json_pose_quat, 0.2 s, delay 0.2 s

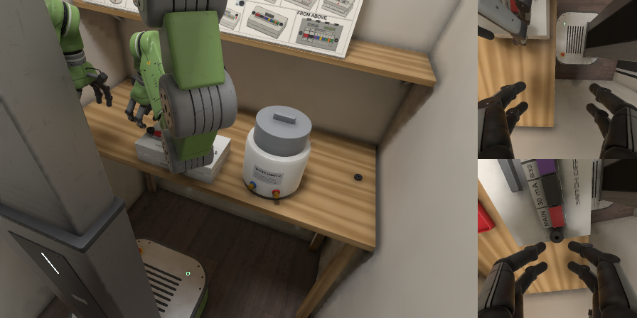R 293 78 905, 5 25 -97, -98 17 0, 33, tips 18 -25 146, 18 25 146, -18 25 146, -18 -25 146. L 193 189 958, 0 0 -100, -100 -1 0, 99, tips 18 58 147, 18 -58 147, -18 -57 147, -18 58 146. Base. Camera -312 -427 1442, 70 20 -68, 35 -93 8
{"right": {"position": [0.293, 0.078, 0.905], "rotation": [0.097, -0.638, 0.760, 0.080], "gripper": 0.033, "thumb": [0.018, -0.025, 0.146], "index": [0.018, 0.025, 0.146], "middle": [-0.018, 0.025, 0.146], "ring": [-0.018, -0.025, 0.146]}, "left": {"position": [0.193, 0.189, 0.958], "rotation": [0.002, -0.710, 0.704, 0.001], "gripper": 0.099, "thumb": [0.018, 0.058, 0.147], "index": [0.018, -0.058, 0.147], "middle": [-0.018, -0.057, 0.147], "ring": [-0.018, 0.058, 0.146]}, "base": [0.000, 0.000, 0.000]}

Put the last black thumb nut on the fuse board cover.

{"right": {"position": [0.294, 0.079, 0.905], "rotation": [0.096, -0.638, 0.760, 0.080], "index": [0.018, 0.024, 0.146]}, "left": {"position": [0.195, 0.190, 0.957], "rotation": [0.000, -0.710, 0.704, 0.001], "index": [0.018, -0.057, 0.147], "middle": [-0.018, -0.057, 0.146]}, "base": [-0.034, -0.040, 0.000]}
